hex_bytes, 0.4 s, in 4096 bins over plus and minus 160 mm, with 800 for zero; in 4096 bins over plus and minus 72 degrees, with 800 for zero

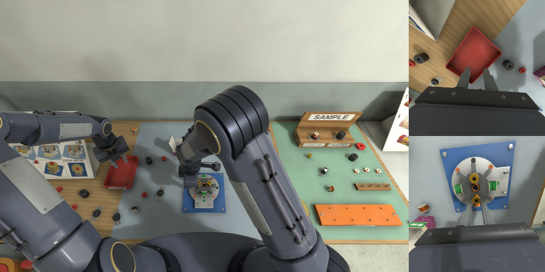R -45 724 329, -1 100 0, 0 0 -100, 23. L -341 697 405, 0 100 0, 84 0 55, 31. Base. Head 0 52. Camera 1591, 0 79 61, 100 0 0

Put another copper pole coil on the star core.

A1A6B158B800805713B88BCDA408047FE80354EB81800800800800800
